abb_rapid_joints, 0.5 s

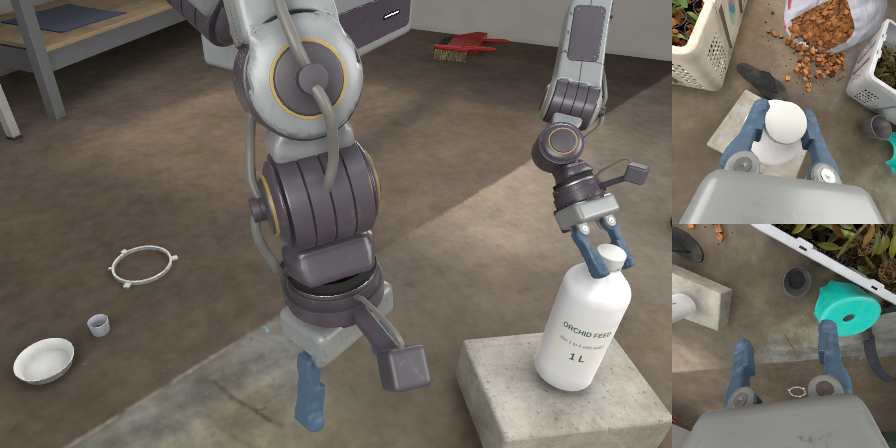R joints 151 28 -27 122 1 -17 154, 302 -388 459, 10 7 -99, -21 -97 -9, 72. L joints 90 18 35 98 -10 38 116, 453 55 347, 67 -41 -62, -52 -85 0, 32. Torso joints 27. Base. Camera 443 -629 810, -44 69 -58, 84 55 1
T_ROB_R: MoveAbsJ [150.6,28.0,-27.1,121.9,1.4,-16.7,154.1], vmax, fine, tool0;
T_ROB_R: g_MoveTo 72.0;
T_ROB_L: MoveAbsJ [89.8,18.1,34.8,97.6,-10.1,38.0,116.1], vmax, fine, tool0;
T_ROB_L: g_MoveTo 32.3;
Set_torso [27.4];
Set_base [0.0,0.0,0.0];

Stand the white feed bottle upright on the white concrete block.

T_ROB_R: MoveAbsJ [150.5,28.0,-27.0,121.8,1.4,-16.7,154.2], vmax, fine, tool0;
T_ROB_L: MoveAbsJ [89.0,17.8,34.6,96.5,-10.6,37.7,115.9], vmax, fine, tool0;
T_ROB_L: g_MoveTo 0.1;
Set_base [-0.1,-0.1,0.0];
